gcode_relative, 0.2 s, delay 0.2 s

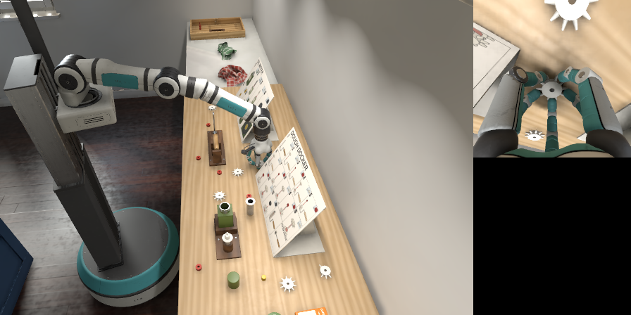R 739 -249 15, 0 0 -100, 59 81 0, 44, tips 0 -29 147, 28 -9 147, 18 24 147, -18 25 146, -29 -9 146. Base. Camera 271 -1272 1059, 24 70 -67, 94 -34 -2

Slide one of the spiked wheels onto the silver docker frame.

G91 G1 X0.0 Y0.0 Z0.0 A0.0 B0.0 C0.0 S16.6
M100 (thumb) 0.0 4.4 -2.9
M100 (index) -5.7 1.5 -4.7
M100 (middle) -3.5 -5.1 -4.7
M100 (ring) 3.0 -4.4 -4.4
M100 (little) 5.3 1.9 -4.4
